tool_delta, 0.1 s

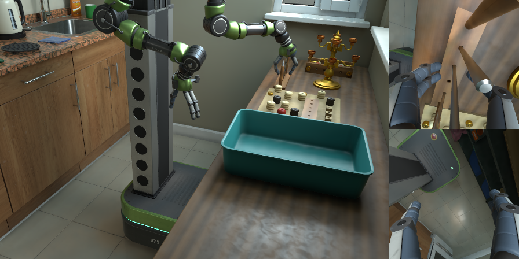R -30 573 1267, 4 100 -2, 68 -4 -73, 126, tips 0 -75 146, 12 74 147, -12 74 147. L 499 564 1783, 0 100 0, 99 0 -13, 48, tips 0 33 146, 12 -32 147, -12 -32 146. Base. Camera 1376, 1 46 89, 100 -3 0

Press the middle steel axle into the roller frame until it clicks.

R500500500500500500500 L499500514500500500500t500500500i500500500m500500500 B500500500
